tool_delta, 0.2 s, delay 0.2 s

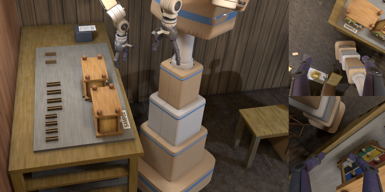R -83 1061 1677, 0 100 1, -46 0 -89, 60, tips 0 -39 146, 0 38 146. L 129 787 1318, 0 100 0, -67 0 74, 126, tips 0 75 146, 0 -74 147. Base. Camera 1205, 3 61 79, 100 -4 0

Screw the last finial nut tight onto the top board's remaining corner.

done
